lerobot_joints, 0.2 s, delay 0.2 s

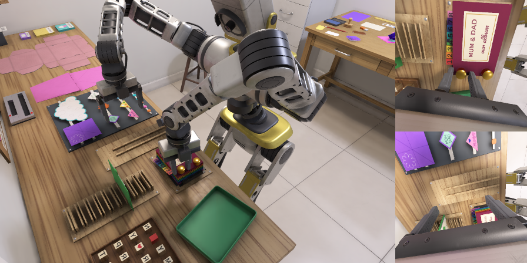R joints 133 48 -125 117 -65 78 -28, 377 -204 159, 0 0 -100, -100 7 0, 110. L joints 134 5 -137 118 -54 41 153, 334 44 64, 0 0 -100, -97 25 0, 35. Torso joints 356. Base. Camera 625 476 697, -47 -56 -68, -77 64 0
{"right_j1.pos": 133.2, "right_j2.pos": 48.4, "right_j3.pos": -124.9, "right_j4.pos": 117.4, "right_j5.pos": -65.3, "right_j6.pos": 78.0, "right_j7.pos": -28.4, "right_grip.pos": 100, "left_j1.pos": 134.2, "left_j2.pos": 5.1, "left_j3.pos": -136.7, "left_j4.pos": 118.2, "left_j5.pos": -54.3, "left_j6.pos": 41.2, "left_j7.pos": 152.6, "left_grip.pos": 32, "t1.pos": 356.3, "forward.pos": 0.0, "left.pos": 0.0, "turn_left.pos": 0.0}

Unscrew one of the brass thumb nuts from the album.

{"right_j1.pos": 133.2, "right_j2.pos": 48.4, "right_j3.pos": -124.9, "right_j4.pos": 117.4, "right_j5.pos": -65.3, "right_j6.pos": 78.0, "right_j7.pos": -28.4, "right_grip.pos": 100, "left_j1.pos": 126.6, "left_j2.pos": 11.9, "left_j3.pos": -129.0, "left_j4.pos": 118.0, "left_j5.pos": -65.1, "left_j6.pos": 50.5, "left_j7.pos": 105.2, "left_grip.pos": 32, "t1.pos": 356.3, "forward.pos": 0.0, "left.pos": 0.0, "turn_left.pos": 0.0}
